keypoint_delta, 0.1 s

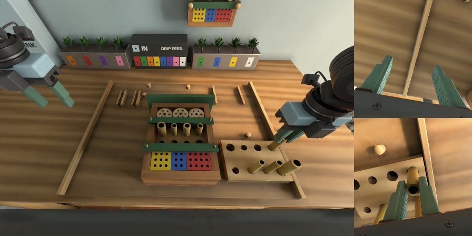R 291 342 190, 0 100 0, 100 0 -1, 19. L -319 271 258, 1 100 1, 100 -1 -1, 61. Base. Head 0 53. Camera 436, 0 80 60, 100 0 0

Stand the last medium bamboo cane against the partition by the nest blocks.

R500492500519500500481500500 B500500500
